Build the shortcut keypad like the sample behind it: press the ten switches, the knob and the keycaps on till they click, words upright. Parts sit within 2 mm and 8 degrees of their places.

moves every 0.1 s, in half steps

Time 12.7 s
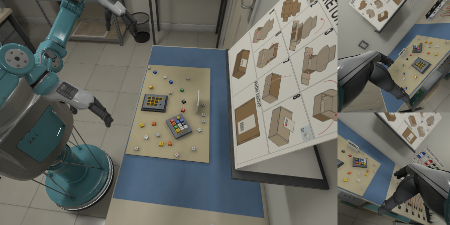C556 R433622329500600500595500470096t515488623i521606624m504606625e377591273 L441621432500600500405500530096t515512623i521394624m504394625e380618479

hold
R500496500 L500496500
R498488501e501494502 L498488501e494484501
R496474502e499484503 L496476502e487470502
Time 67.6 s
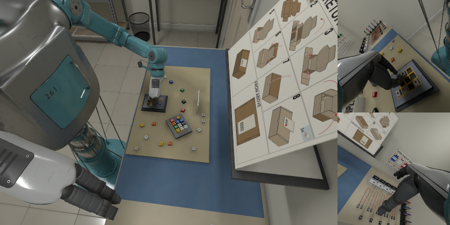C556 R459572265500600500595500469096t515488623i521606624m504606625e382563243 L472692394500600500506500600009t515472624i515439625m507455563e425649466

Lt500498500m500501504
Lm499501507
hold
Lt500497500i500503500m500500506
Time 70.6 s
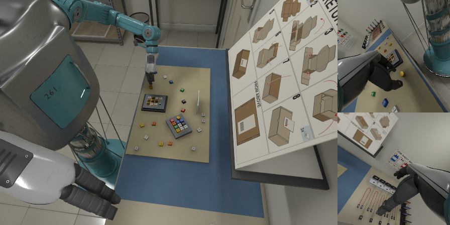C556 R459572265500600500595500469096t515488623i521606624m504606625e382563243 L465689432500600500501500600020t515478624i515429625m507456574e406632488

L477512621500496500500
L479512611500496500500
L481512597
L486512572503498501500
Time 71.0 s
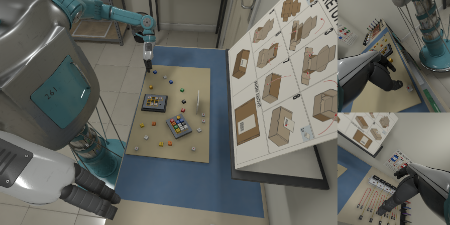C556 R459572265500600500595500469096t515488623i521606624m504606625e382563243 L461691455500600499499501600021t515478624i515428625m507456574e396628490

L490512547
L495508525
hold
L500500500
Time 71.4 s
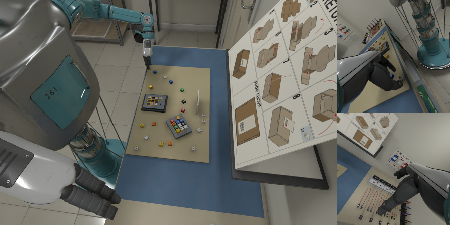C556 R459572265500600500595500469096t515488623i521606624m504606625e382563243 L459693462500600500498500600021t515478624i515428625m507456574e395628490

hold
L501502497t501496500i500503500
L502514499500498500500t501494500i500505500
L500526500t500494500i500505500
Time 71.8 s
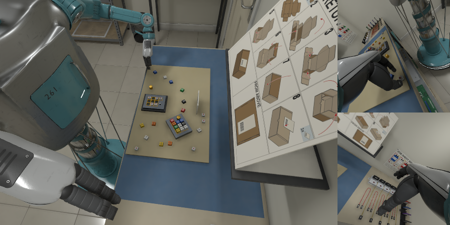C556 R459572265500600500595500469096t515488623i521606624m504606625e382563243 L460694461500600500498500600016t515475624i515431626m507456574e395628490

L500526500500498500500t500495500i500505500
L500520500t500496500i500505500
L500510500t500496500i500505500
L500504500t500496500i500506500
